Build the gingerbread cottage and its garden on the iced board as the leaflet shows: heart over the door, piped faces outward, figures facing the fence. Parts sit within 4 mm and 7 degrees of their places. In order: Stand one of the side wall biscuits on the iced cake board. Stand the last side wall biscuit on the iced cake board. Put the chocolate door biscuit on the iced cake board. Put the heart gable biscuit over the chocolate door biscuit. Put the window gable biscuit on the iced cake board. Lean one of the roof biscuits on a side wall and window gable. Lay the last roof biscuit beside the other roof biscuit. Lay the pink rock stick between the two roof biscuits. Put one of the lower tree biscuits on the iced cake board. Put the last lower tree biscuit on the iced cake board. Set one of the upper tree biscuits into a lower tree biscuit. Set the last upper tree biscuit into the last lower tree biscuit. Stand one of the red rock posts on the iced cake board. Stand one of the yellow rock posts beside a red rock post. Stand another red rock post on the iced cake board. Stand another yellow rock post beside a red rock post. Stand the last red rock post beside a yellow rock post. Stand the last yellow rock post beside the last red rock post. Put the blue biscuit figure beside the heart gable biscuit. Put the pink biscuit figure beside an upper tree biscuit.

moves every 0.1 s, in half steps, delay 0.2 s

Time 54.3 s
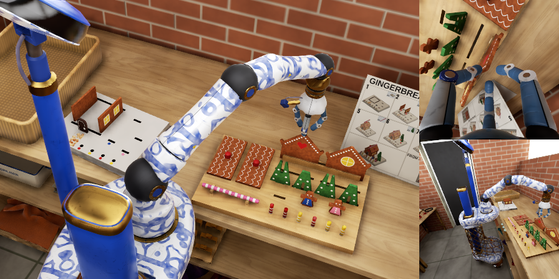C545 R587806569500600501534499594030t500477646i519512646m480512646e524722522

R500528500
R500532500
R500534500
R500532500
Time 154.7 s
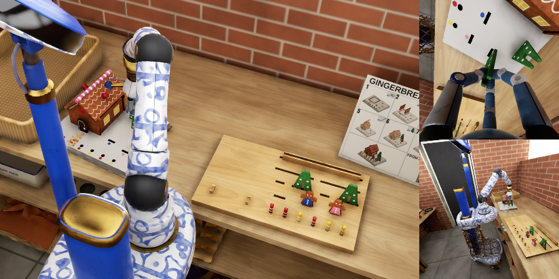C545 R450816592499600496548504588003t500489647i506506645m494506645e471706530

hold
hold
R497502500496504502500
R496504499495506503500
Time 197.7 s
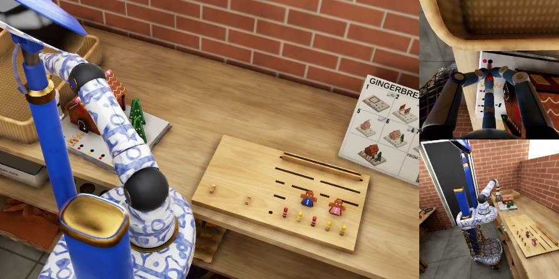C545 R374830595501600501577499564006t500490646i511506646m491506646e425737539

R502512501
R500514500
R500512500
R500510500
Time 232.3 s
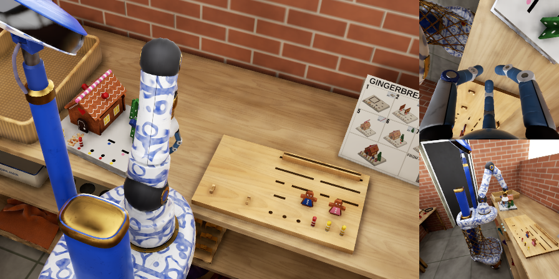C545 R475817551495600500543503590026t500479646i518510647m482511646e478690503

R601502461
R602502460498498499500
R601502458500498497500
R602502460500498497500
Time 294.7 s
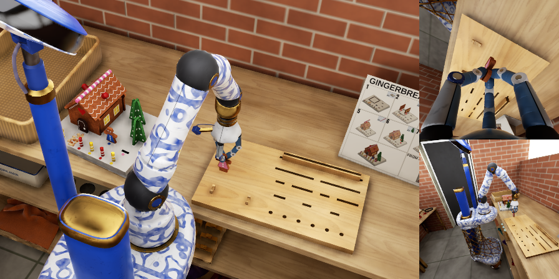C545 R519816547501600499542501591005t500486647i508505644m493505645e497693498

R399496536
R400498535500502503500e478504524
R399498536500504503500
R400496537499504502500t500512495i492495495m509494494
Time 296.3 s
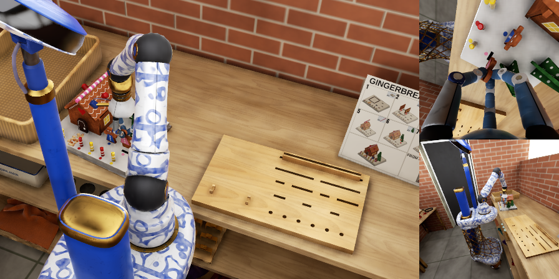C545 R439823577499600496548505587005t500487647i507506644m494506644e470705528

hold
R498502499498500506500
R497506497495500509500
R500510500
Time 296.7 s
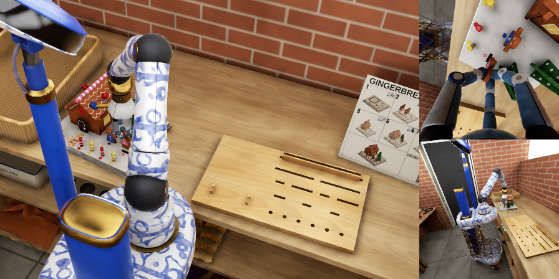C545 R439824577498600496548505588005t500487647i507506644m494506644e470705528

R500514500
R500514500
R500512500
R500510500
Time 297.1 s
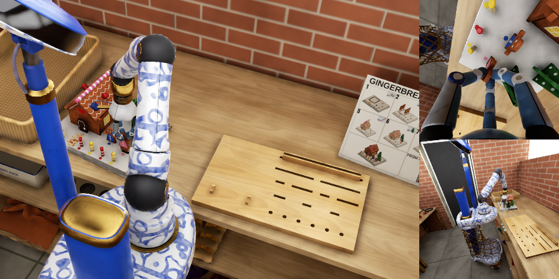C545 R438826577494600494548508587005t500487647i507506644m494506644e472707530

R501510498
hold
hold
hold
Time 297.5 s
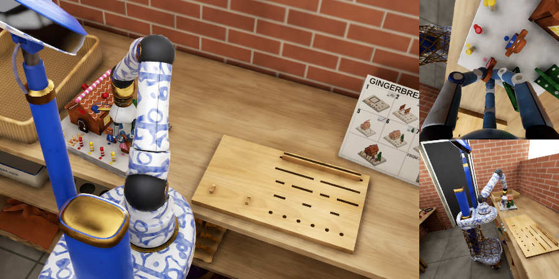C545 R439829576494600494548508587005t500487647i507506644m494506644e472708532

R498506499
R500512500
R500512500
R500510500
R500506500t500507496i497496497m503495497
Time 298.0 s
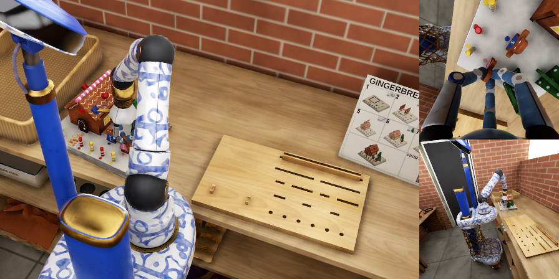C545 R439830576494600494548508587005t500487647i507506644m494506644e472709532

Rt500499498i505500500m495500500
Rt500493500i510503503m489504502
Rt500493500i511504503m488504502
R500500500t500493501i510504503m489504503
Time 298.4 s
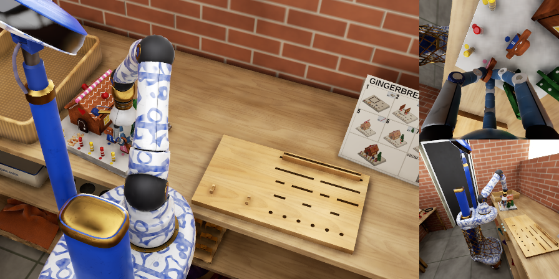C545 R438832576495600494548508587006t500486646i507507644m493507644e471710533

Rt500497500i504502501m496502501
hold
Rt500501500m501500500
R500492500
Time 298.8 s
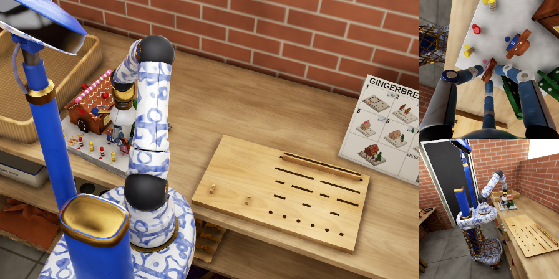C545 R438832577494600494548508587027t500478647i518510647m481511647e471710533

R500482500
R501474498
R501468498
R498458499
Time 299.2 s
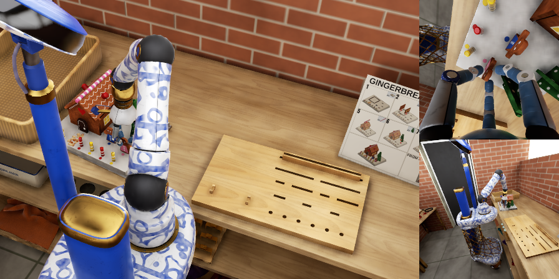C545 R438830577494600494548508587026t500479647i518510647m482511647e472709532

R497446495t500497500i502501500m498501500
R494434479498500499500t500492500i507504500m493504500
R486424463t500487500i511507500m488507500
R482422452t500485500i513508500m487508500
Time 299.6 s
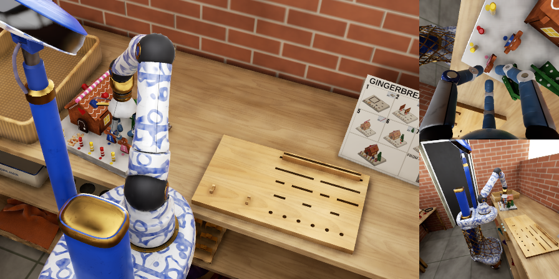C545 R438821576494600494548508587026t500479647i518511647m482511647e472704527

R482424452t500490500
R488432467
R494444485i502501500
R498468496m499500500
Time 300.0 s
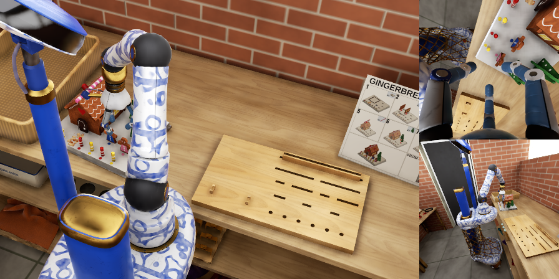C545 R435804567495600494548507587056t500464647i531518647m469518647e470694513

R498488499
hold
R500500500
hold
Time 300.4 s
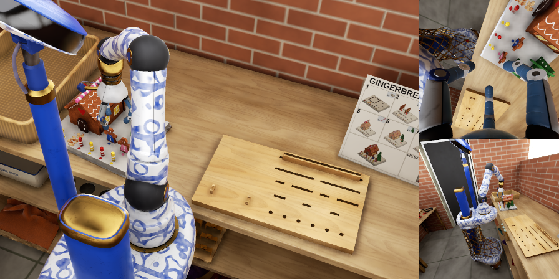C545 R434796565495600494548508587059t500462647i533519647m467519647e470691507

hold
hold
hold
hold
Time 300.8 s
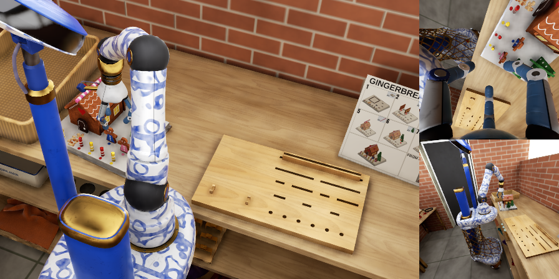C545 R434796565495600494548508587059t500462647i533519647m467519647e470692507

hold
hold
hold
hold
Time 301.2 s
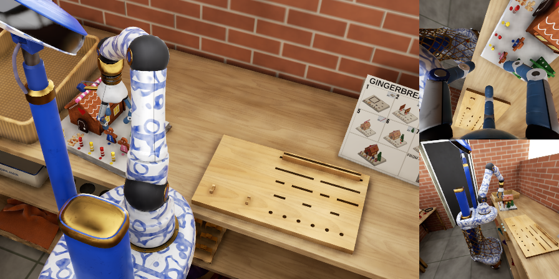C545 R434796565495600494548508587059t500462647i533519647m467519647e470692507

done
